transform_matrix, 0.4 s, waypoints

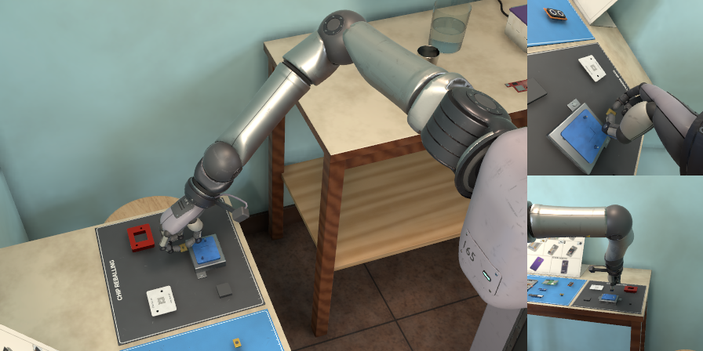R 467 -370 33, -1 0 -100, 100 8 -1, 3, tips 15 27 90, 15 49 92, 5 37 56, -8 35 50. Base. Camera 577 440 1009, -23 -68 -70, -95 32 -1
matrix: -0.080 0.997 -0.008 0.467 0.997 0.080 -0.002 -0.370 -0.001 -0.008 -1.000 0.033; gripper: 0.003; thumb: 0.015 0.027 0.090; index: 0.015 0.049 0.092; middle: 0.005 0.037 0.056; ring: -0.008 0.035 0.050
base: 0.000 0.000 0.000

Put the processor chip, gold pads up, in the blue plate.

matrix: 0.051 0.999 0.002 0.426 0.999 -0.051 0.000 -0.365 0.000 0.002 -1.000 0.019; gripper: 0.000; thumb: 0.015 0.030 0.089; index: 0.016 0.047 0.091; middle: 0.005 0.037 0.057
